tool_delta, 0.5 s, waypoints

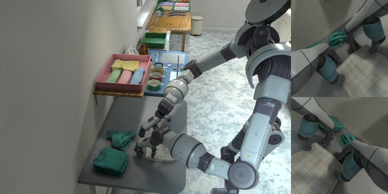R 20 1126 1192, 7 99 -8, -99 6 -12, 49, tips 21 23 153, 30 93 155, 6 93 155. L -2 1127 1062, 9 99 6, 92 -6 -39, 49, tips 21 -23 154, 30 -93 155, 6 -93 154. Base. Camera 1892, -1 56 83, 100 1 0

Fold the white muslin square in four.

R501505502499500500491t500503500i500496500m500497500 L499494502500500500476t501482497i500512498m500508499 B500500500
